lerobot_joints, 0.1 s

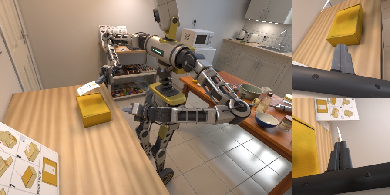R joints 82 59 -122 133 -45 -48 32, 436 -97 1050, 81 57 -11, 14 0 99, 0. L joints 5 70 -22 118 126 -38 -110, 397 175 1026, 34 -87 -36, -78 -5 -62, 0. Torso joints 481. Base. Camera 674 692 1466, -51 -68 -53, -83 55 10
{"right_j1.pos": 82.4, "right_j2.pos": 59.2, "right_j3.pos": -122.4, "right_j4.pos": 133.0, "right_j5.pos": -45.4, "right_j6.pos": -48.1, "right_j7.pos": 31.8, "right_grip.pos": 0, "left_j1.pos": 5.3, "left_j2.pos": 70.5, "left_j3.pos": -21.7, "left_j4.pos": 118.4, "left_j5.pos": 125.6, "left_j6.pos": -37.8, "left_j7.pos": -109.7, "left_grip.pos": 0, "t1.pos": 481.2, "forward.pos": 0.0, "left.pos": 0.0, "turn_left.pos": 0.0}

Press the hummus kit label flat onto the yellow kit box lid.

{"right_j1.pos": 76.5, "right_j2.pos": 58.9, "right_j3.pos": -123.4, "right_j4.pos": 128.7, "right_j5.pos": -53.6, "right_j6.pos": -50.1, "right_j7.pos": 36.4, "right_grip.pos": 0, "left_j1.pos": 19.2, "left_j2.pos": 64.6, "left_j3.pos": -31.8, "left_j4.pos": 116.0, "left_j5.pos": 118.2, "left_j6.pos": -43.8, "left_j7.pos": -85.3, "left_grip.pos": 0, "t1.pos": 481.0, "forward.pos": 0.0, "left.pos": 0.0, "turn_left.pos": 0.0}
